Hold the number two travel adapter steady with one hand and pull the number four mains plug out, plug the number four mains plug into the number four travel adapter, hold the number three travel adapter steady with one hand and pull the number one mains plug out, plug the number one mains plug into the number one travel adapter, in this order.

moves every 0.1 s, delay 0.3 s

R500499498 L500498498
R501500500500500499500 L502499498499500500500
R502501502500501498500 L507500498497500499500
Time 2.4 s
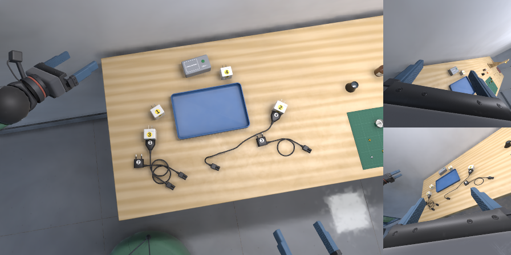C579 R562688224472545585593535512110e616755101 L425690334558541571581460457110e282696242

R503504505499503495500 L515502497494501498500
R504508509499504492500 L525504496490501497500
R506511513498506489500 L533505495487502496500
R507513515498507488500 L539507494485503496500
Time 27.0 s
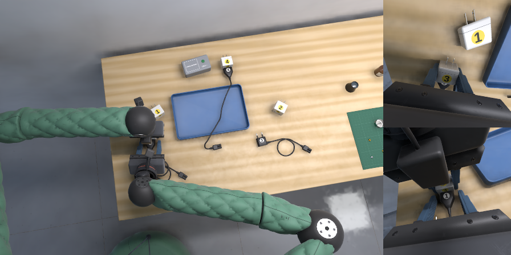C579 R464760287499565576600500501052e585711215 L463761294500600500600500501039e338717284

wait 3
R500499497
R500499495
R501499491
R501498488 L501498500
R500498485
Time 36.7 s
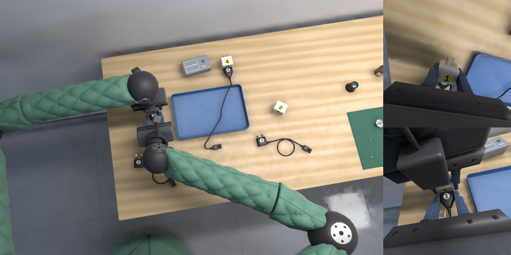C579 R468750309486565575598500518037e588700214 L466751315500600500598500518039e344713288

R501497495e500499500 L500502499
R502496491e503498498 L500508499
R502494488e504499497 L500516499
R502494487e505501496 L500521498
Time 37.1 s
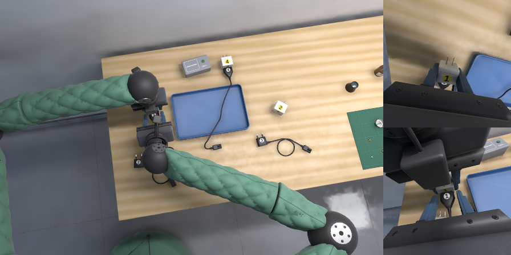C579 R468749309486564575598499518045e588700214 L466751316500600500598500519039e344713288

R502494489e504499497 L500518498
R501495492 L500511499
L500505499
R501498498
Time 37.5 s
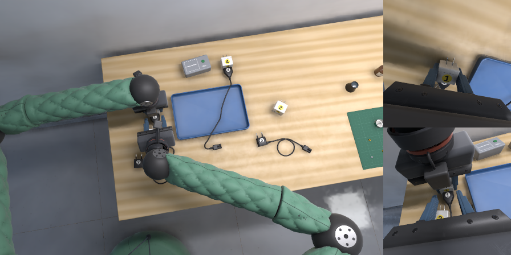C579 R469747304486564575598500518045e590699212 L466760315500600500598500519039e344716287

hold
hold
hold
L500498499500500500515
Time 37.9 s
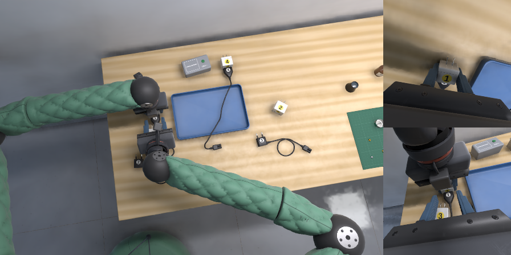C579 R469747303486564575598500518045e591698212 L466761315500600500598500519039e344717287

hold
hold
hold
R501497497 L501496499
R501495495 L501491499
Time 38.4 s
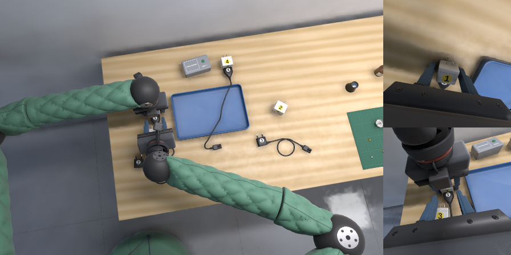C579 R469747303486564575598500518045e591698212 L466761316500600500598500519054e343717287

R502492490 L500481499
R503487483 L500470499
R504483478 L501459498e506484506
R505480474 L501452498
R505480474 L500451498
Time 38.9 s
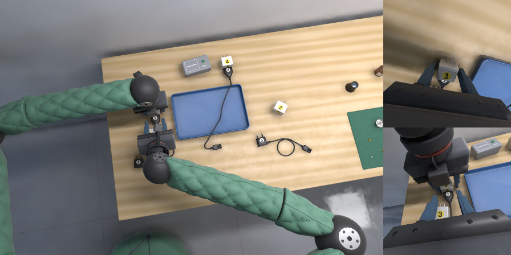C579 R469746302486564575598500518045e592698211 L466758316500600500598500519054e344716287

R504482477e509490493 L500457498
R503486482 L501466499e509486506
R503490488 L501477500e507484505
R502494493 L500486499e504489503
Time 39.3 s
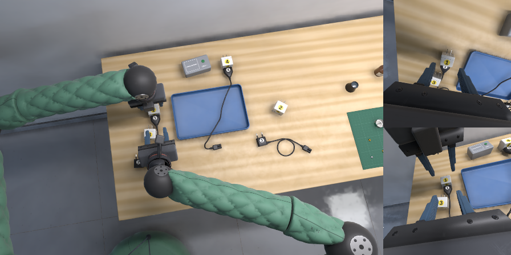C579 R471738292486564575598499518045e596694208 L466740315500600500598500519054e345708289

R500497496
hold
L500498499
hold
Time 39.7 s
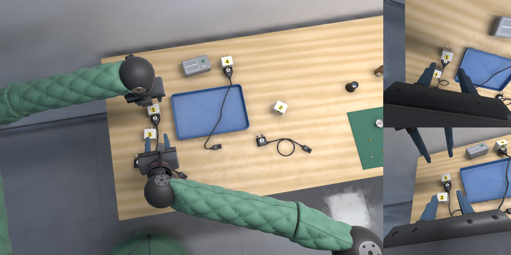C579 R472734286486564575598499518045e598690206 L466729315500600500598500519054e345701291

hold
hold
hold
hold
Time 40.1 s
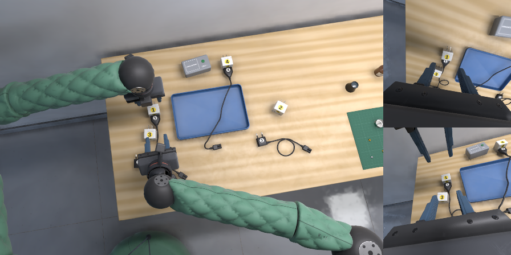C579 R472734286486564575598499518045e598690206 L466729316500600500598500519054e345701291

hold
hold
hold
hold
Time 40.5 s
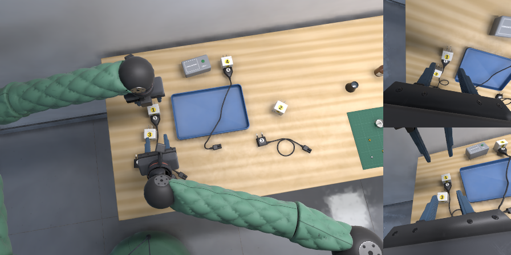C579 R472734286486564575598499518045e598690206 L466729316500600500598500519054e345701291

done
